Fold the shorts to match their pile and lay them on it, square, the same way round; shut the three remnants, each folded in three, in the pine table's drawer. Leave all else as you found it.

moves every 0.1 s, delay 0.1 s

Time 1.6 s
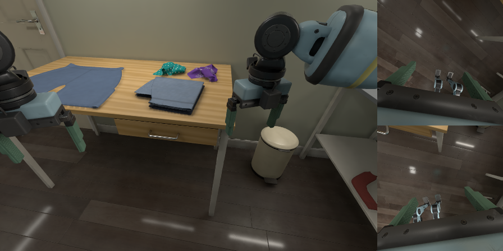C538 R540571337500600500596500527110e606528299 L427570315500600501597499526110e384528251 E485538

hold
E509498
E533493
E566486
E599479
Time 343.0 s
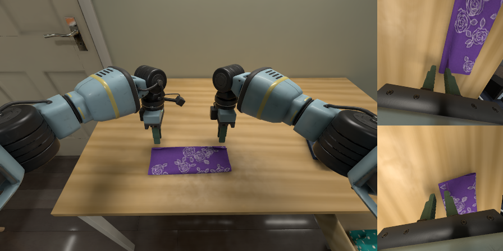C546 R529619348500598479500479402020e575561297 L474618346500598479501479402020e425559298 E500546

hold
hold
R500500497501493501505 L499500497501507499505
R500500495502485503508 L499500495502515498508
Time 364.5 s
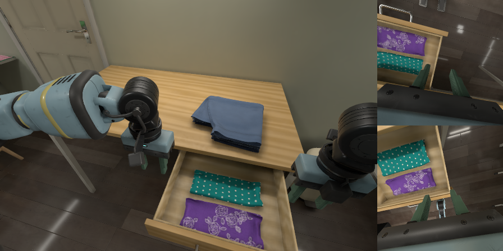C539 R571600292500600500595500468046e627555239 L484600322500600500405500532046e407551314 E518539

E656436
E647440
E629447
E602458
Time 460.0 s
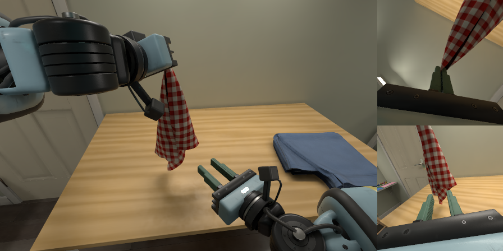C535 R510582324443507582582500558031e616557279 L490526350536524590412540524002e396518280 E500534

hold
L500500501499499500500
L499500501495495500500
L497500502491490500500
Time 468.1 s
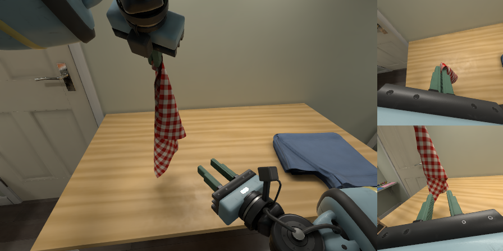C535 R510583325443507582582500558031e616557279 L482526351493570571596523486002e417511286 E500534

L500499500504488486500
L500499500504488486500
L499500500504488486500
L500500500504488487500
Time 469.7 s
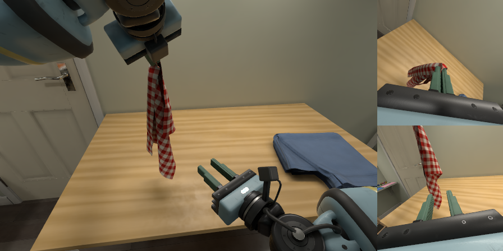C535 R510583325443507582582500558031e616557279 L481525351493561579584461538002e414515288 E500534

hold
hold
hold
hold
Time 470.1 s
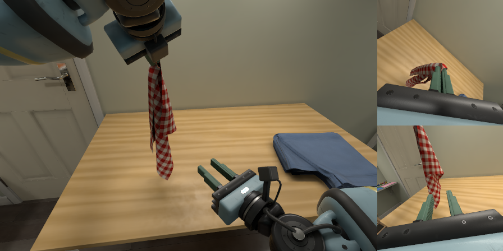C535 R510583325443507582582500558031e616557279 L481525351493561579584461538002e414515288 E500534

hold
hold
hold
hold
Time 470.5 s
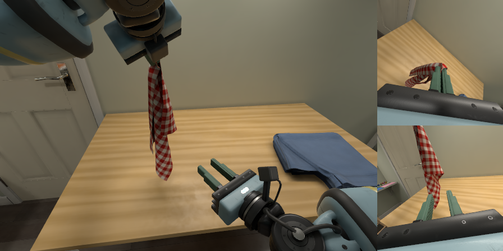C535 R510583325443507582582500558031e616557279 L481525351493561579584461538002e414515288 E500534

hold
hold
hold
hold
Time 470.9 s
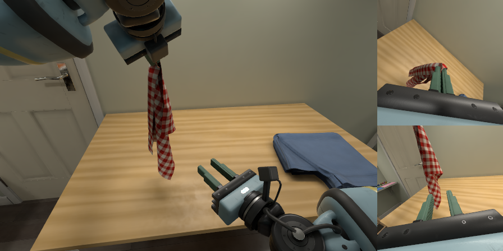C535 R510583325443507582582500558031e616557279 L481525351493561579584461538002e414515288 E500534

hold
hold
hold
hold
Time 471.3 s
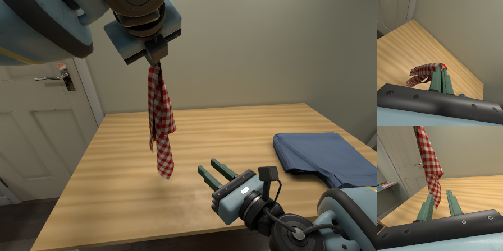C535 R510583325443507582582500558031e616557279 L481525351493561579584461538002e414515288 E500534

hold
hold
hold
hold
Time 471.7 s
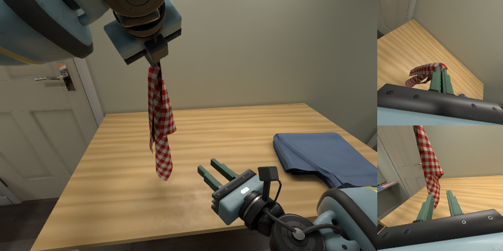C535 R510583325443507582582500558031e616557279 L481525351493561579584461538002e414515288 E500534

hold
hold
hold
hold
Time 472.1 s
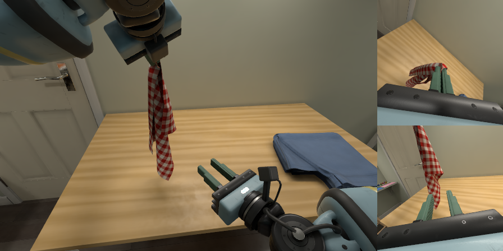C535 R510583325443507582582500558031e616557279 L481525351493561579584461538002e414515288 E500534

hold
hold
R495501504503504501500 L500500500500495500500
R491502507506508502500 L500500500500491500500
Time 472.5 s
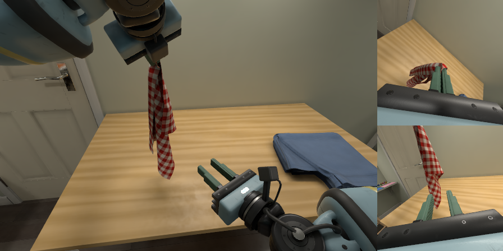C535 R510583325443506582582500557031e616557279 L481525351492561579583461539002e414515288 E500534

R488503508507510502500 L500500501500489500500
R489502507508510502500e471517516 L500500501500489500500
R489502507508510503500 L500500500500490500500
R489502507507510503497 L500500500500490500500
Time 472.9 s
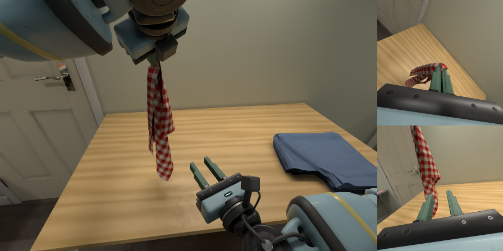C535 R505583328455495589589497545031e606564285 L481525352480562576576461551002e420514289 E500534

R489502507507510502500 L500499500501489500500
R489502506508510502500 L500500500501489500500e514491498
R489502506508509503500 L500500500500490500500
R489502506507509503500 L500499499500490500500e514489496
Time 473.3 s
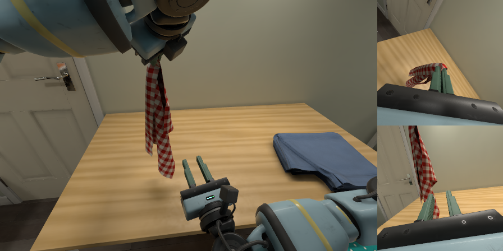C535 R501584331469484594595496531028e593572289 L481525352469561573568460562002e426512289 E500534

R489503506507510502500 L500500499500490500500
R489502506507510502500 L500499499500490500500e515492497
R489502506507510502500 L500500500500490500500
R490502505507509503500 L500499500500489500500
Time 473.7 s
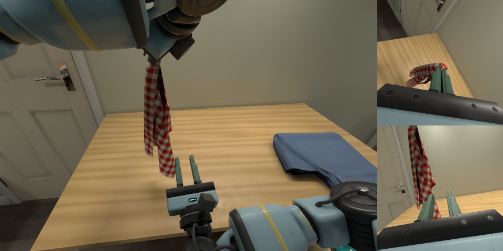C535 R496585334483473595599497516028e581579291 L481525351458561567558461572002e433508288 E500534

R490503505507509503500 L500501499500489500500e517495497
R490502505507509502500e475519494 L500500499500490500500e516490494
R494501503504506501500e485515494
hold
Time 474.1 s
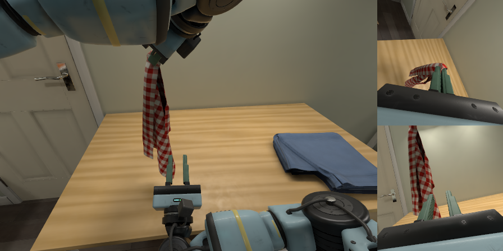C535 R492586336498463593600500503028e567587289 L481525351449561560546461579002e440505286 E500534

R500500500
hold
L500500500500499500500
hold
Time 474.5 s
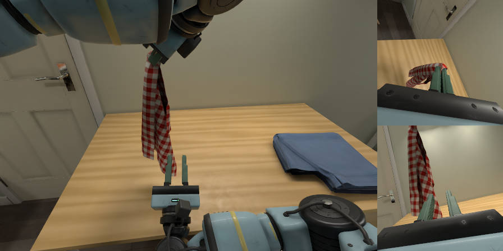C535 R492586336498463593600500502028e567587289 L481525351449561560546461580002e440505286 E500534

hold
hold
hold
hold
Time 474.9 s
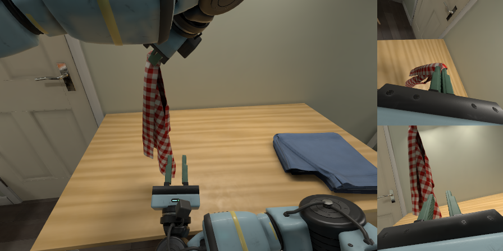C535 R492586336498463593600500503028e568587289 L481525351449561560546461580002e441505286 E500534

hold
hold
hold
hold
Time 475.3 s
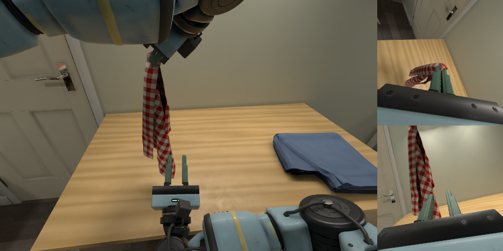C535 R492586336498463593600500503028e568587289 L481525351449561560546461580002e441505286 E500534

hold
hold
hold
hold
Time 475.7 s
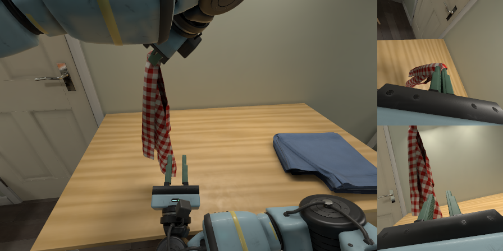C535 R492586336498463593600500503028e568587289 L481525351449561560546461580002e441505286 E500534

hold
R498482505496499500497
R496464509491497500500
R496455511489496499500e509472511
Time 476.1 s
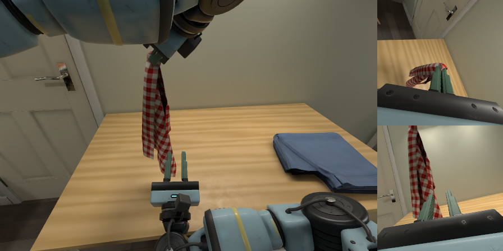C535 R491581337497466594600500504025e568586290 L481525351449561560546461580002e441505286 E500534

R496456510489496499500e507470511
R496455510489496500500e505471510
R495457510490496500500e504474508
R495466510491496499500e502478506
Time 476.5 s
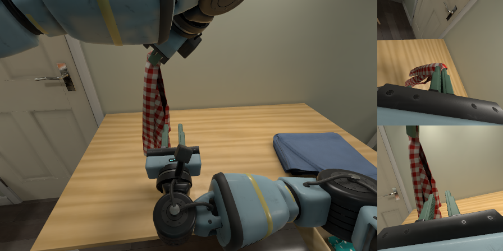C535 R489562342490483598600500510025e571574294 L481526351449561560546461580002e441505286 E500534

R496475511492497499497e501482504
R497480511493498499500e500486503
R497481511494498499500e500486503
R498489507
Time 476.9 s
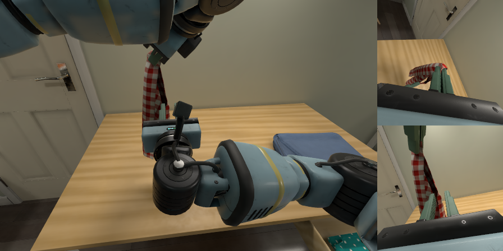C535 R487551347486495599599500514022e572564297 L481526351449561560546461580002e441506286 E500534

R500496502499499500500
hold
hold
hold
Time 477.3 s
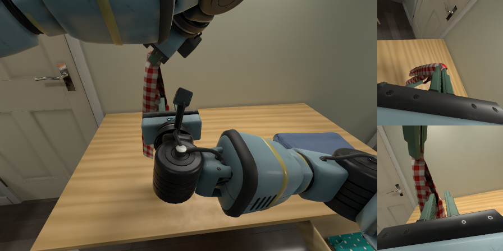C535 R487549348485496599599500515022e572563297 L481525351449561560546461580002e441505286 E500534

hold
R499500505
R499500510
R499501511
R499501511
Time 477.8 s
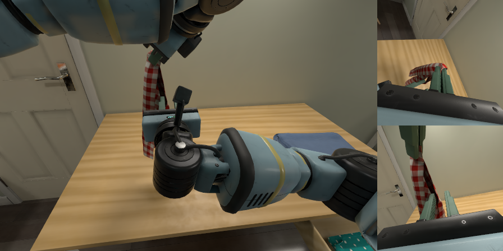C535 R487550351485496599599500515022e572563297 L481525351449561560546461580002e441505286 E500534

R499500511
R499500511
R499500510
R499500510e498496501
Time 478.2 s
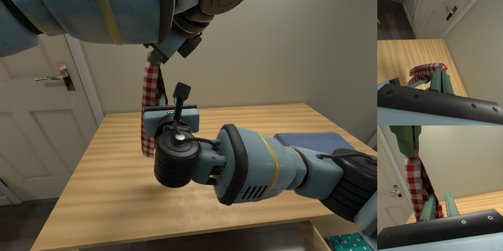C535 R487550355485496599599500515022e571564297 L481525351449561560546461580002e441505286 E500534

R499500506
R500500502
R500500500
hold
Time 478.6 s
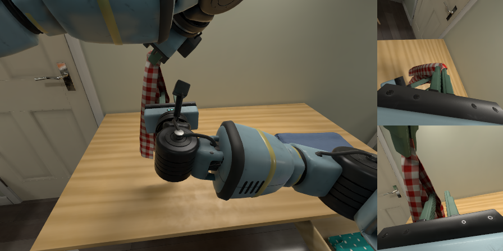C535 R486550357485496599599500515022e571562297 L481525351449561560546461580002e441505286 E500534

hold
hold
hold
hold
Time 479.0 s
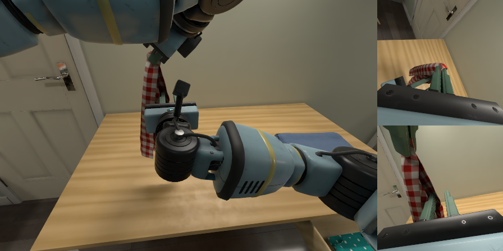C535 R486550357485496599599500515022e571562297 L481525351449561560546461580002e441505286 E500534

hold
hold
hold
hold
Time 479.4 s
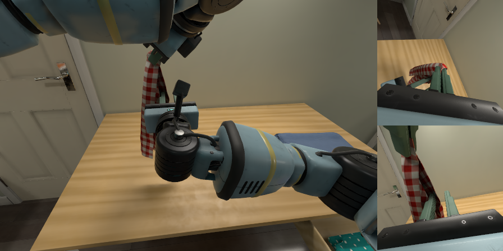C535 R486550357485496599599500515022e571562297 L481525351449561560546461580002e441505286 E500534

hold
hold
hold
R500501500
R500506501
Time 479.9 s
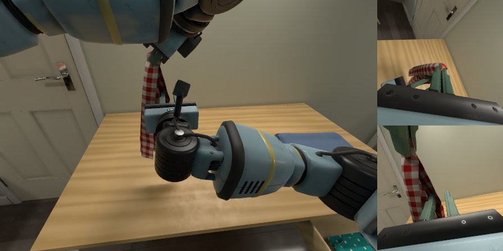C535 R486550357485496599599500515022e571562297 L481525351449561560546461580002e441505286 E500534

R500511502
R500513503
R500514503
R500514501499502500500
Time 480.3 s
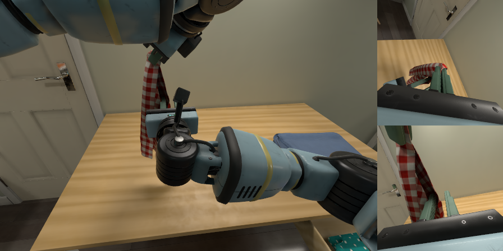C535 R486555358485496599599500515022e571566296 L481525351449561560546461580002e441505286 E500534

R500513500499503500500e495505499
R500513499499503500500e495502500
R501513498499503500500e496505499
R501514498499503500500e495507499
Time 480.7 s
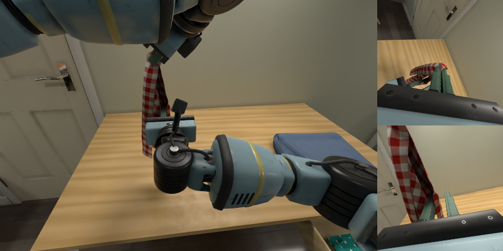C535 R486560358489497599599500511022e570567296 L481525351449561560546461580002e441505286 E500534

R500512499500503500500
R500509499
hold
hold
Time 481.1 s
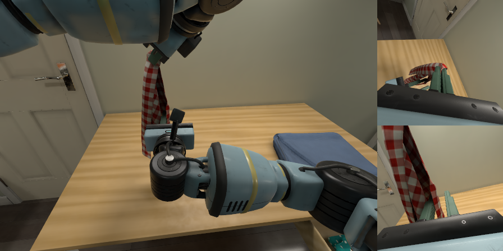C535 R487564357492498600600500508022e568570296 L481525351449561560546461580002e441505286 E500534

hold
hold
hold
hold
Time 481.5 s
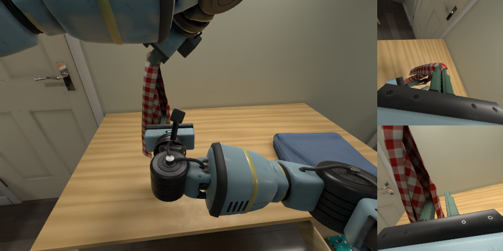C535 R487564357492498600600500508022e568570296 L481525351449561560546461580002e441505286 E500534

hold
hold
hold
R500504498499502500500
R500508496499503500500
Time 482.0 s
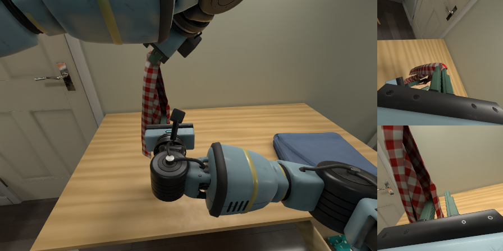C535 R487565357493498600600500507022e567570296 L481525351449561560546461580002e441505286 E500534

R499511494499503500500
R500511494499503500497
R500510494499503500500
R500509495499503500500
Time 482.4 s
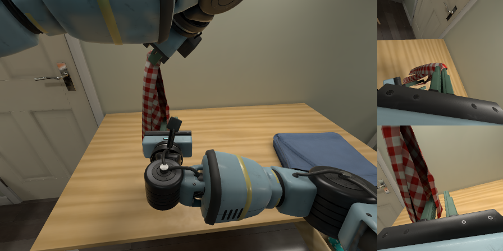C535 R487569355498500600600500502019e565573295 L481525351449561560546461580002e441505286 E500534

R500506497
hold
hold
hold
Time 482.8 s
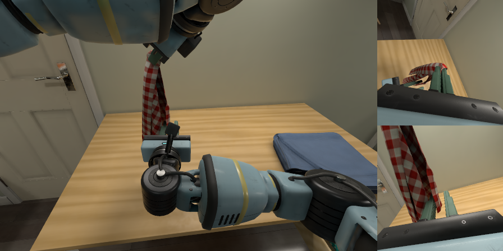C535 R487571354499500600600500501019e564574294 L481525351449561560546461580002e441505286 E500534

hold
hold
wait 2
R499499499500500500495
R499499497500500500490
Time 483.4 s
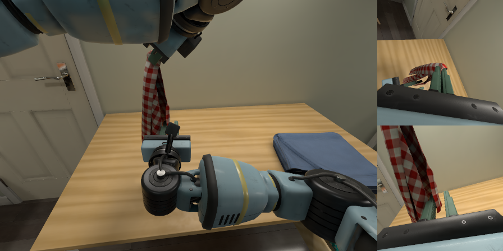C535 R487571354499500600600500501019e564574294 L481525351449561560546461580002e441505286 E500534

R498499496
R499499496
R499499498
hold
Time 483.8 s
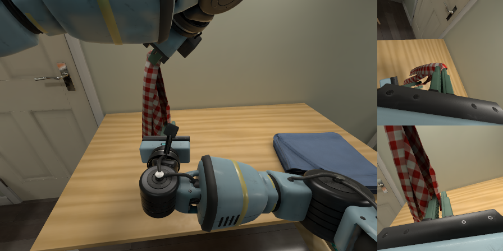C535 R486570352499500600600500501008e564574294 L481525351449561560546461580002e441505286 E500534

R500500500500500500492
R500500500
hold
hold
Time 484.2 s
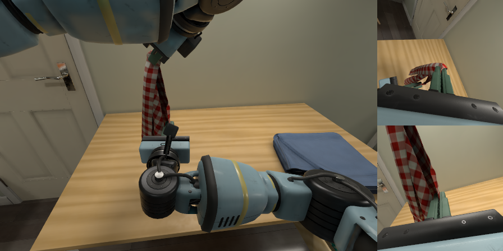C535 R486570352499500600600500501002e564574294 L481525351449561560546461580002e441505286 E500534

hold
hold
hold
hold
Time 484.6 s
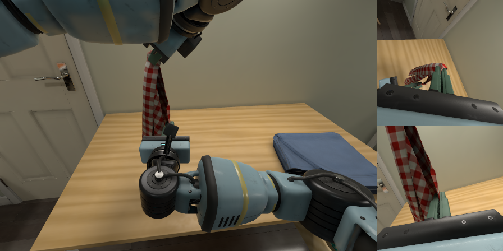C535 R486570352499500600600500501002e564574294 L481525351449561560546461580002e441505286 E500534

hold
hold
hold
hold
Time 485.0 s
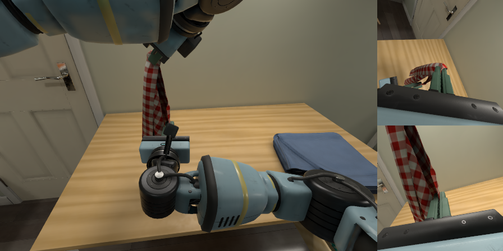C535 R486570352499500600600500501002e564574294 L481525351449561560546461580002e441505286 E500534

hold
hold
R503499499498497496500 L497500499498506502500
R506498498496494493500e518489502 L495501497496512505500
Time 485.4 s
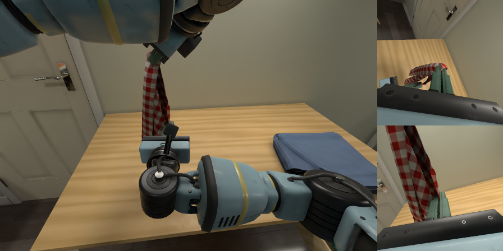C535 R486570352499500600600500501002e564574294 L481525351449561560546461580002e441505286 E500534

R508496497495493492500 L493500495495515506500
R508496497495493492500 L494501495495515506500
R508498497494492492500 L494501496495515506500
R508497497495492492500 L494501496495515507500e480496495
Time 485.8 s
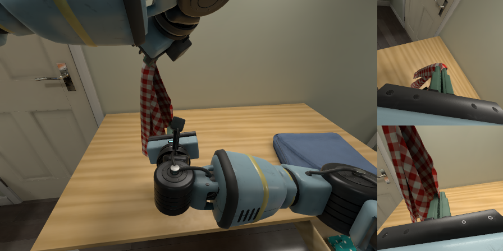C535 R489569351490507599599489511002e572570295 L479526350456561566564470571002e432505286 E500534

R507496497495492492500 L494501495495514507500
R507497497495492492500 L494502495495514506500
R507496498495492492500 L494502496495515506500
R507496498494493491500 L494502496496515506500
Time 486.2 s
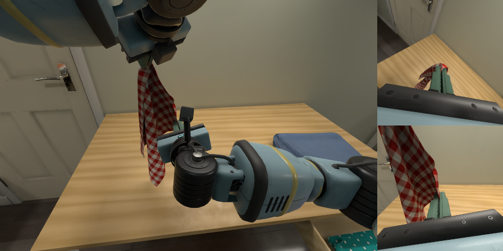C535 R492568350480516597595479524002e580566295 L476526348465562570580481557002e423504284 E500534

R507496497494493491500e517482499 L494502496496515506500
R507496496495492492500e517482498 L494502495495515506500
R508496497495492492500 L494502495495515506500
R507494497494492492500 L495502496495515506500
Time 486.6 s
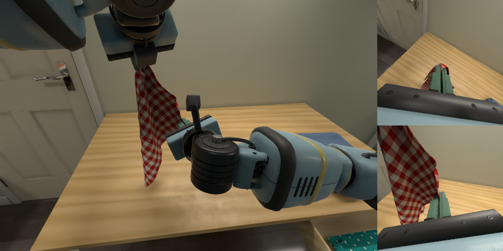C535 R495566349472527592588470536002e588559294 L474527346475564573592492538002e415505282 E500534

R507495497494492492500 L495503496495515507500e483501494
R507495497495493492500 L495503496496515507500e484501494
R507495497495493492500 L495503496496515506500e484503495
R506495497494492492500 L495504495495515506500e484504495
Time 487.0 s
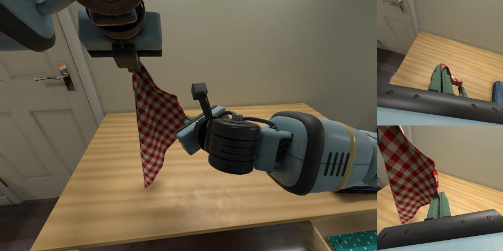C535 R499564347466538586580463548002e594552293 L471528344485567573599504517002e407506280 E500534

R506494497494492492500 L495503496495514506500
R507494497495492492500 L495503496495515506500
R507494497495492492500 L495504496495515506500
R506494497495492492500 L495505496496515506500
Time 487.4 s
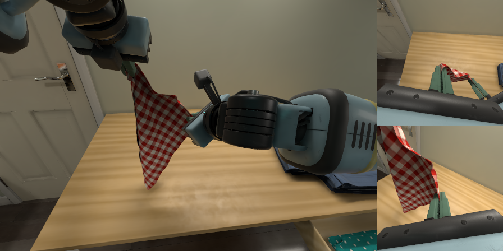C535 R501562346462549578569458559002e598545291 L469529342495571571599513494002e401508278 E500534

R506494497495492491500 L495504496496515506500
R506494497494493491500 L495504495495515506500
R506493497494493492500 L495504495495515506500
R506493497495492492500 L496505496496515507500
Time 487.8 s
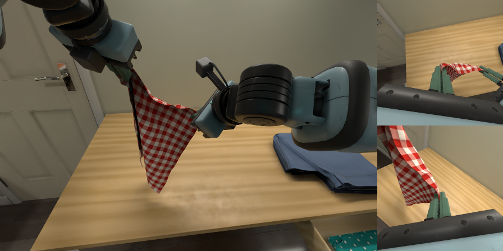C535 R504559345460559570556456570002e600539289 L467531340503575566594521472002e396511277 E500534

R506493497495492492500 L496505496496515507500
R506493497495493492500 L496505496495514506500e494502497
R505493496495492492500 L495505496495514506500e493502496
R505493496495492492500 L495505496495515506500
